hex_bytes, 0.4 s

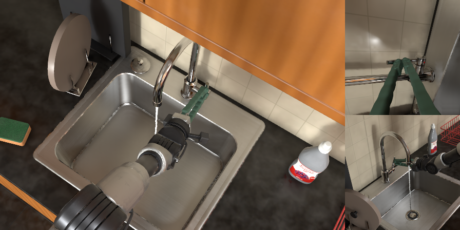R 150 1083 650, 46 27 84, 13 92 -36, 0. Camera 2115, 5 88 47, 100 -5 0

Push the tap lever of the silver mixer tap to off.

83079F8D7800800800FF0
